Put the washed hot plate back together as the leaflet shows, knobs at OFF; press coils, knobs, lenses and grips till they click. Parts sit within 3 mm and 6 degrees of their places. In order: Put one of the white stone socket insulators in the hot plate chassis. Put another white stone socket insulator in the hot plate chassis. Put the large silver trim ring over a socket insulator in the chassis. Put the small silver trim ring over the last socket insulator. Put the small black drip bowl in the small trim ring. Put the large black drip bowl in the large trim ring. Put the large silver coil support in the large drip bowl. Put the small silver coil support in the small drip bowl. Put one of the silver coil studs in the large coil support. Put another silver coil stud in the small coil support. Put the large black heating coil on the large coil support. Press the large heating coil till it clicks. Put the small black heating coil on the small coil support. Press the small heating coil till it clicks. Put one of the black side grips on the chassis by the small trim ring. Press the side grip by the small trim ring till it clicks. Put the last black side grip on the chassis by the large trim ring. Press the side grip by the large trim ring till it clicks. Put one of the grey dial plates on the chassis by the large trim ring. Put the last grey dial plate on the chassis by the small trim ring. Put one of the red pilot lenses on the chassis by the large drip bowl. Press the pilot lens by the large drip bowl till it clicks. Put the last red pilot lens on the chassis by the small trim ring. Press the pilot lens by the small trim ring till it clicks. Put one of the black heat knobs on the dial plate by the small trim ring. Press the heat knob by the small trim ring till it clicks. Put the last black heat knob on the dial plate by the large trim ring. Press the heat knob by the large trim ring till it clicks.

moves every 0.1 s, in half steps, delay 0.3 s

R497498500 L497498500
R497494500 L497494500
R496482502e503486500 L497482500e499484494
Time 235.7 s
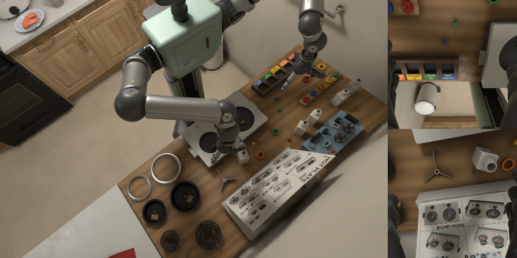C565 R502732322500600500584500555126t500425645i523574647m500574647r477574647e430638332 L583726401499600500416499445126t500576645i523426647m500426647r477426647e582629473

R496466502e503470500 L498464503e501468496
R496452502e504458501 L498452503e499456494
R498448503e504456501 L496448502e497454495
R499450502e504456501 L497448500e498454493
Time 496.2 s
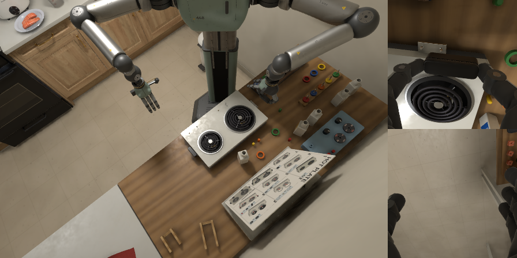C565 R400754405500600500552500414115t500433645i523566647m500566647r477566647e353658456 L549764406497600506563507423059t500537644i523397628m500461647r477397628e617662407

L502544504
L506512502
L503500502
hold
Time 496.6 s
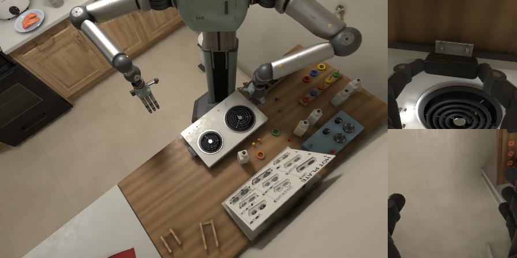C565 R399755405500600500552500414115t500433645i523566647m500566647r477566647e353658456 L542776409497600507563508422059t500537644i523397628m500461647r477397628e610671401

hold
hold
L503498500
hold
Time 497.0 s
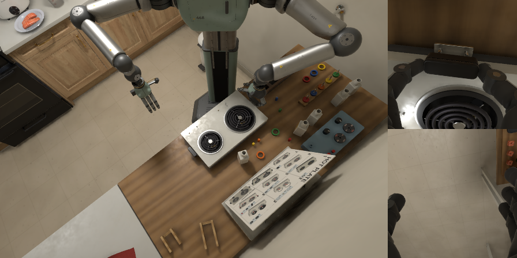C565 R399754405500600500552500414115t500433645i523566647m500566647r477566647e353658456 L542777409496600507562508422059t500537644i523397628m500461647r477397628e610671402

hold
L502500501
hold
hold
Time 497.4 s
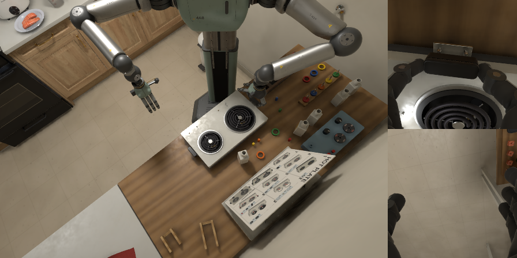C565 R400754405500600500552500414115t500433645i523566647m500566647r477566647e353658456 L542777408496600507563508422059t500537644i523397628m500461647r477397628e611671402

L502506504499500502500
L501514506498498503500
L501518506498498503500
L502518504
L502510501
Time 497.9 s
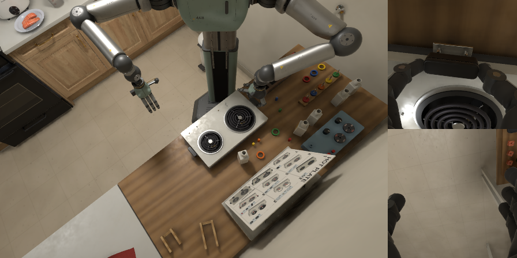C565 R399755405500600500552500414115t500433645i523566647m500566647r477566647e353658456 L542778409495600506563508423059t500537644i523397628m500461647r477397628e611672403

hold
hold
hold
L500500503
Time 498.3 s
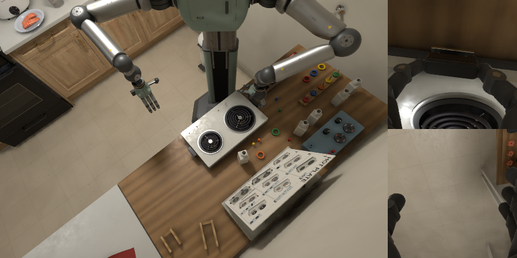C565 R400754405500600500552500414115t500433645i523566647m500566647r477566647e353658456 L542781409495600506563508423059t500537644i523397628m500461647r477397628e612673403

hold
L500502503502502501500
L499508502
L500514500502502501500e495502496
L502518501e494502495
L502514501
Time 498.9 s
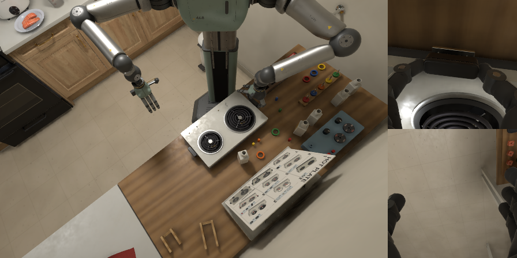C565 R400754405500600500552500414115t500433645i523566647m500566647r477566647e353658456 L542781409494600507563509422059t500537644i523397628m500461647r477397628e611674403

hold
hold
Lt500504500m500492500
Lt500507500m500486500
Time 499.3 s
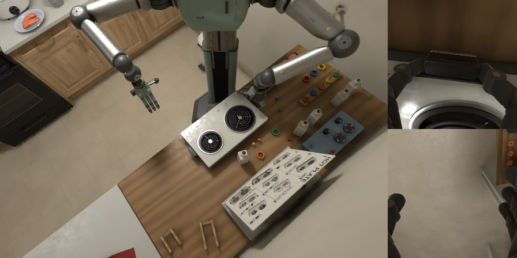C565 R400754405500600500552500414115t500433645i523566647m500566647r477566647e353658456 L542784409494600507562509422059t500537644i523397628m500461647r477397628e611674403

Lt500510500m500484500
L500500503t500506500m500493499
L500500503t500501500m500503499
Lt500498501m500506500
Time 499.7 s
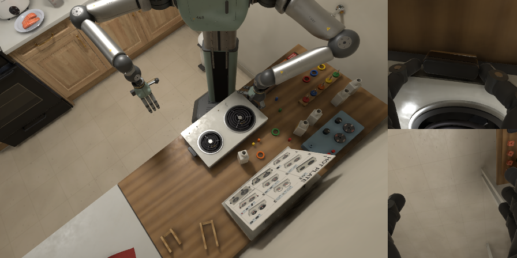C565 R400755405500600500552500414115t500433645i523566647m500566647r477566647e353658456 L542785409494600507562509422071t500541644i523397628m500452648r477397628e611674403

Lm500505500
hold
Lt500499500
hold
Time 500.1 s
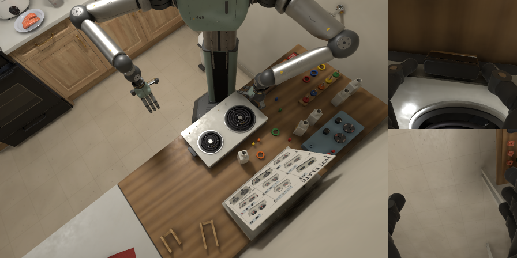C565 R399754405500600500552500414115t500433645i523566647m500566647r477566647e353658456 L542785409494600507562509422075t500544645i523397628m500452647r477397628e611675403

hold
L502482501
L502466501
L499466504492500494500
L497476508486500489500
hold
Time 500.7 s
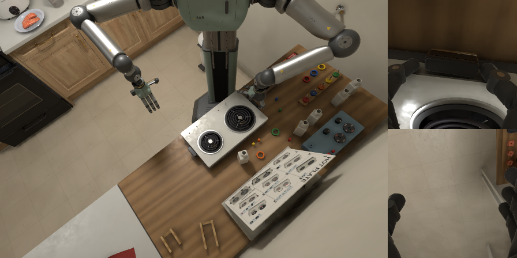C565 R399754405500600500552500414115t500433645i523566647m500566647r477566647e353658456 L542781409494600507562509422072t500543645i523397628m500453647r477397628e611673403

L499496502497500498500
hold
hold
hold
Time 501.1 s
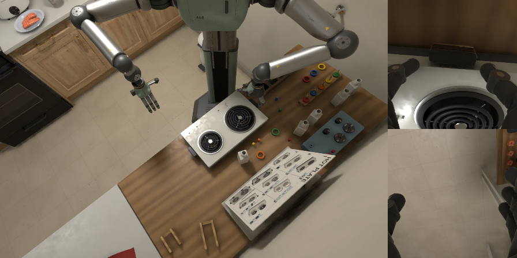C565 R399755405500600500552500414115t500433645i523566647m500566647r477566647e353658456 L542778409499600500562501422071t500543645i523397628m500453647r477397628e608672400

hold
L499500504
hold
L502500504
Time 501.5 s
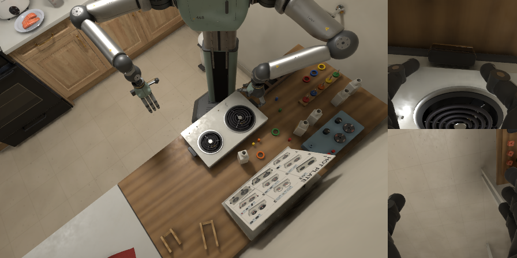C565 R400754405500600500552500414115t500433645i523566647m500566647r477566647e353658456 L542778409499600500562501422071t500543645i523397628m500453647r477397628e608672400

hold
hold
hold
Lt500481500m500519500
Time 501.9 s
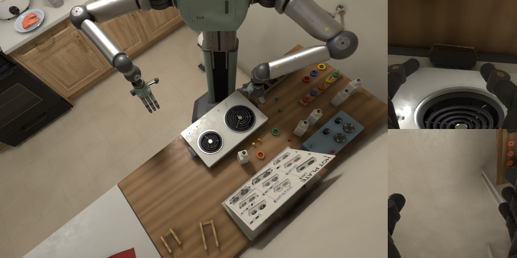C565 R399754405500600500552500414115t500433645i523566647m500566647r477566647e353658456 L542778410499600501562501422071t500543645i523397628m500453647r477397628e608672400

Lt500473500m500515502
Lt500473500m500518501
Lt500476498m500517500
Lm500518498
Lm500518497
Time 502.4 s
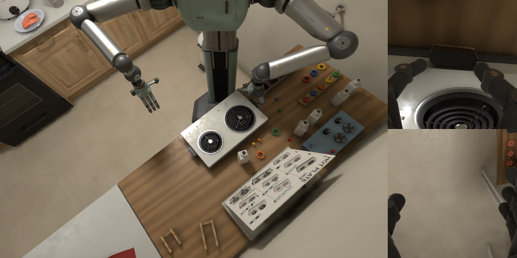C565 R399754405500600500552500414115t500433645i523566647m500566647r477566647e353658456 L542778410499600500562501422047t500530646i523397628m500465648r477397628e608673400

Lm500516497
Lm500511497
hold
hold
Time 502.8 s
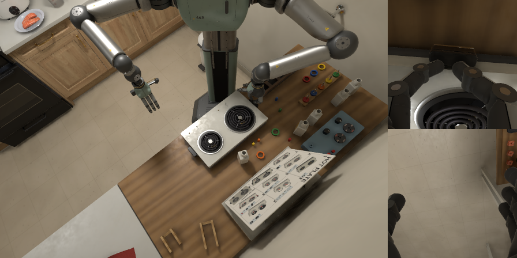C565 R399754405500600500552500414115t500433645i523566647m500566647r477566647e353658456 L542778410499600500562501422002t500508644i523397628m500488646r477397628e608673400

L502510501m500503499
L502522501
L500524503
L500522503
